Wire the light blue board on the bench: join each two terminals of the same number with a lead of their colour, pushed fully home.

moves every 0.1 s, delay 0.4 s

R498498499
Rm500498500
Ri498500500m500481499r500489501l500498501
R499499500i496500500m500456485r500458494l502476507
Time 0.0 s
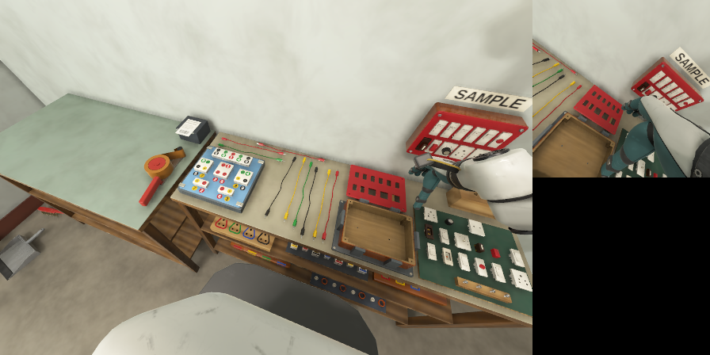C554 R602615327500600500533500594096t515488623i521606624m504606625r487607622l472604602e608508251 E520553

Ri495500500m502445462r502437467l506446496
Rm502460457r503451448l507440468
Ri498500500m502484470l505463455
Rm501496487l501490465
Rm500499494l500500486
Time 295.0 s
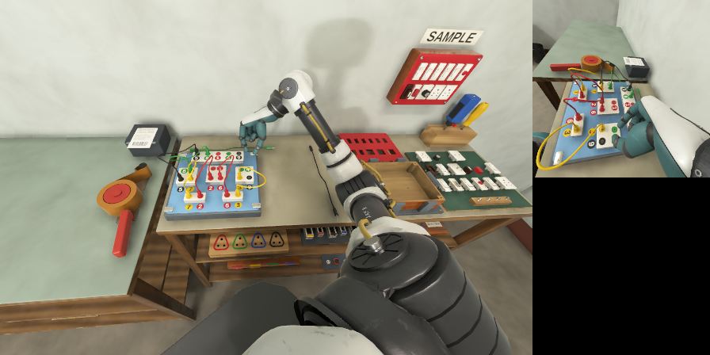C550 R495605367493592462409510540006t515532624i515562625m506544574r490540566l479539560e563596320 E462546

R555499522507513483500
R552501522509514483500
R548501522511515482500
R543501520512515481500
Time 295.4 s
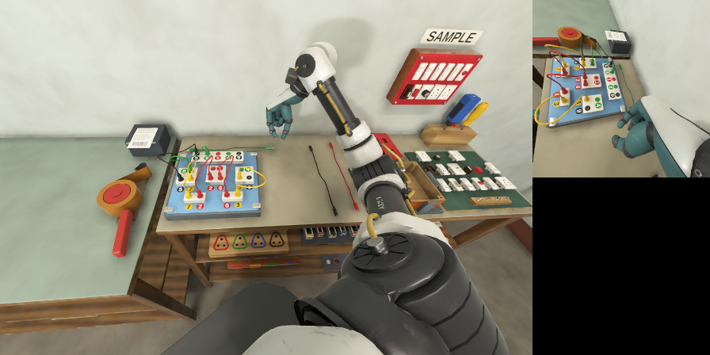C550 R518598376511594467421528555006t515532624i515562625m506544574r490540566l479539560e570586323 E462546

R538502518512516481500
R535502515512517482500
R534503513511518483500
R534507509511520484500
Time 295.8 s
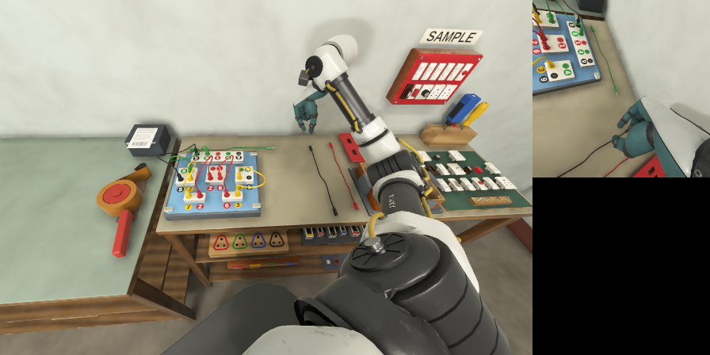C550 R540598387527593474443537573006t515532624i515562625m506544574r490540566l479539560e576582321 E462546

R533513507510521486500
R533523507511522490500
R531533507513522494500
R527540506515520498500
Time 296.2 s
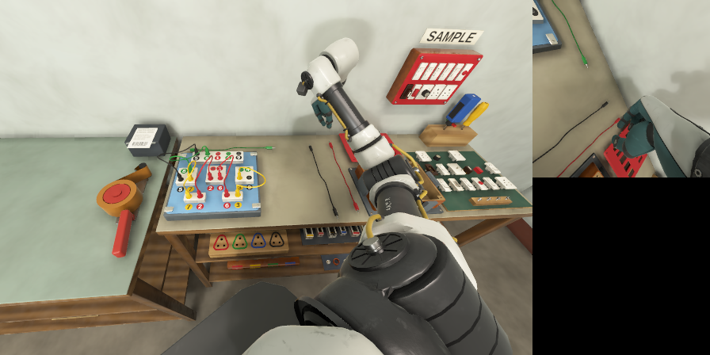C550 R557599394544587480473535590006t515532624i515562625m506544574r490540566l479539560e574586321 E462546

R523543505517517502500
R520540504515512505500
R517534503512507506500
R513527502507503505500
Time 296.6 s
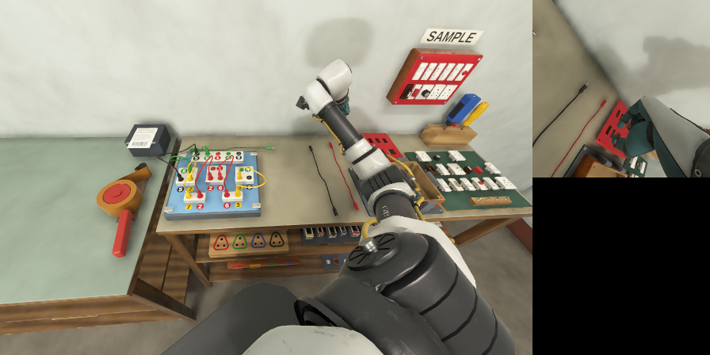C550 R571609398550584478508521597006t515532624i515562625m506544574r490540566l479539560e576591317 E462546

R509520502504501503500
R504509501
hold
hold
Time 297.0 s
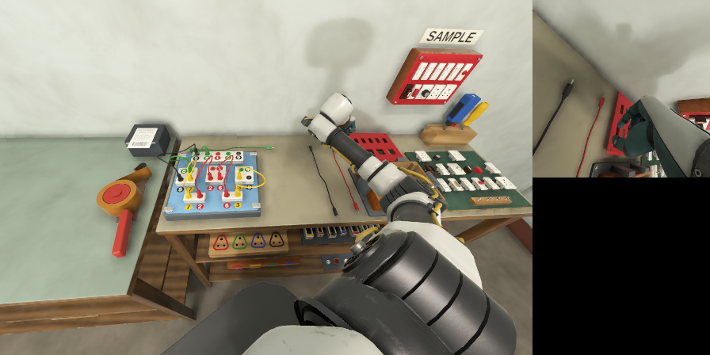C550 R580626401542590487526502597006t515532624i515562625m506544574r490540566l479539560e585590309 E462546

R500498499
hold
hold
hold
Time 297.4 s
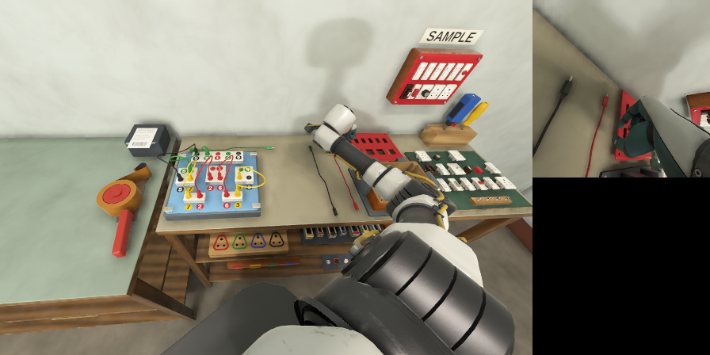C550 R582632402539591490526500596006t515532624i515562625m506544574r490540566l479539560e587590307 E462546

R499507498
R498515498
R499517498499500500500
R499513498
R500508498
R499505498
